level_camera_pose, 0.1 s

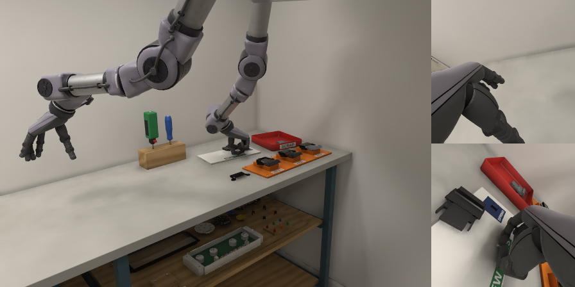R 89 491 1438, 7 99 -8, 87 -2 49, 0, tips 15 39 108, 21 52 109, 5 44 70, -11 40 62, -27 38 56. L -473 302 937, 0 100 0, 98 0 -18, 96, tips 15 12 123, 26 -105 124, 5 -106 125, -16 -106 122, -40 -102 103. Base. Camera 1298, -1 29 96, 100 3 0
R522623609507599492587498549000t500500500i500500500m500500500r500500500l500500500 L382576484500600500598500482096t500500500i500500500m500500500r500500500l500500500 B500500500

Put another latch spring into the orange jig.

R522620609t501503498i500496498m500500497r500500497l500500499
